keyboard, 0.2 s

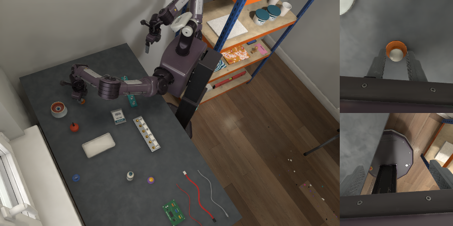R 117 1303 1196, 0 100 0, 48 0 88, 110. L -289 1458 839, 0 100 0, 21 0 98, 34. Base. Camera 1489, 16 87 47, 98 -18 0

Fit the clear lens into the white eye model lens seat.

L> r18 s2 x3
